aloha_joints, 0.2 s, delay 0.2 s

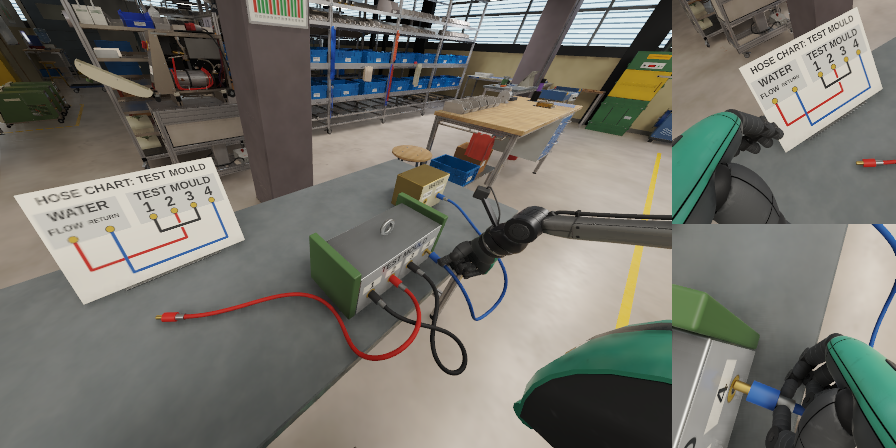R joints 37 109 -57 117 91 -40 106, 402 -430 881, 29 63 -72, 21 -77 -60, 1, tips 18 34 106, 19 56 108, 7 45 63, -10 43 56, -22 42 50. L joints 99 110 -68 125 107 -67 30, 386 362 1116, 4 -38 -92, -100 -9 0, 96, tips 15 12 123, 21 -106 124, 4 -106 126, -13 -106 122, -28 -105 102. Torso joints 249. Base. Camera 137 -31 1313, 73 -29 -62, -34 -94 4
[1.720, 1.916, -1.193, 2.181, 1.862, -1.163, 0.524, 1.00, 0.015, 0.012, 0.123, 0.021, -0.106, 0.124, 0.004, -0.106, 0.126, -0.013, -0.106, 0.122, -0.028, -0.105, 0.102, 0.652, 1.898, -0.991, 2.040, 1.582, -0.699, 1.845, 0.01, 0.018, 0.034, 0.106, 0.019, 0.056, 0.108, 0.007, 0.045, 0.063, -0.010, 0.043, 0.056, -0.022, 0.042, 0.050, 0.249, 0.000, 0.000, 0.000]

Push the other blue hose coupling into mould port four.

[1.720, 1.916, -1.193, 2.181, 1.863, -1.163, 0.523, 1.00, 0.015, 0.012, 0.123, 0.021, -0.106, 0.125, 0.004, -0.106, 0.125, -0.013, -0.106, 0.121, -0.028, -0.105, 0.102, 0.653, 1.910, -1.000, 2.046, 1.590, -0.691, 1.839, 0.00, 0.021, 0.050, 0.097, 0.022, 0.041, 0.098, 0.007, 0.044, 0.063, -0.011, 0.043, 0.056, -0.022, 0.042, 0.050, 0.249, 0.000, 0.000, 0.000]
